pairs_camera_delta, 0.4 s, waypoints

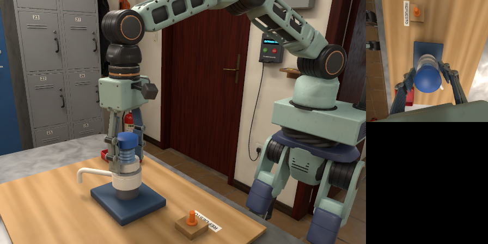R -128 80 639, -3 95 31, -47 26 -84, 70. Camera 408, 4 -95 -31

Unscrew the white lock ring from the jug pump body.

position x=+0 y=+0 z=+0 rotation rx=-1.0 ry=+36.5 rz=+11.8 grip=-21
